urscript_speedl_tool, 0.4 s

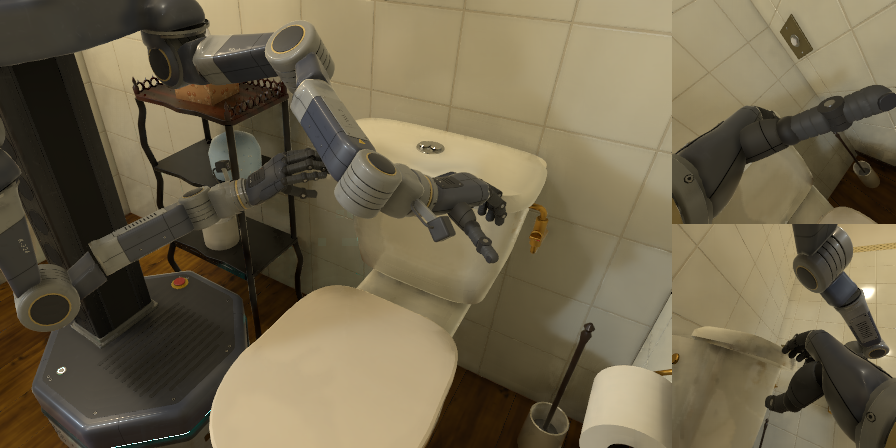R -36 460 812, 92 31 23, 35 -92 -18, 73, tips 15 2 124, 21 91 125, 4 91 125, -12 92 122, -27 91 108. L 220 438 599, 41 89 21, -79 46 -41, 68, tips 122 -1 31, 21 -86 126, 4 -82 126, -12 -81 122, -27 -75 109. Camera 736, 0 58 82, 100 0 0

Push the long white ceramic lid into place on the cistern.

speedl(in_tool([0.045, -0.011, 0.046, 0.03, -0.01, 0.04]), a=5) # right
rq_move(60) # right
set_thumb([0.000, 0.000, 0.000]) # right
set_index([0.000, 0.000, 0.000]) # right
set_middle([0.000, 0.000, 0.000]) # right
set_ring([0.000, 0.000, 0.000]) # right
set_little([0.000, 0.000, 0.000]) # right
speedl(in_tool([-0.052, -0.034, 0.021, -0.01, -0.02, -0.04]), a=5) # left
rq_move(74) # left
set_thumb([0.000, 0.000, 0.000]) # left
set_index([0.000, 0.000, 0.000]) # left
set_middle([0.000, 0.000, 0.000]) # left
set_ring([0.000, 0.000, 0.000]) # left
set_little([0.000, 0.000, 0.000]) # left
